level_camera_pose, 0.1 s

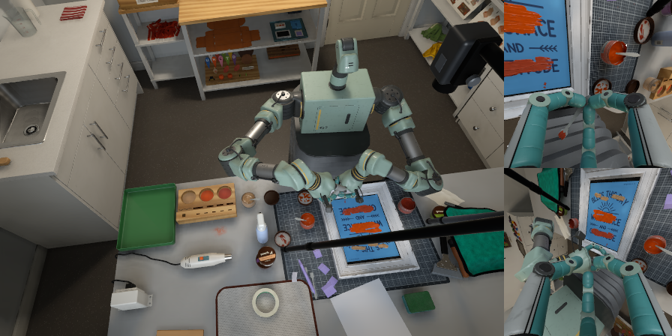R 233 952 492, 63 77 15, -76 56 34, 19, tips 0 -18 147, 15 9 146, -15 9 146. L 278 1143 579, -38 92 -6, -72 -34 -60, 5, tips 0 9 132, 10 -7 133, -9 -4 131. Base. Camera 1280, -6 84 53, 100 7 0
R558738373563577515424556534019t500500500i500500500m500500500 L570786395462592494428466440005t500500500i500500500m500500500 B500500500

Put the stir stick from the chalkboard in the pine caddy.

R558738373563577515424556534020 L572781391453588491464472411000t500497498i494504496m503500498
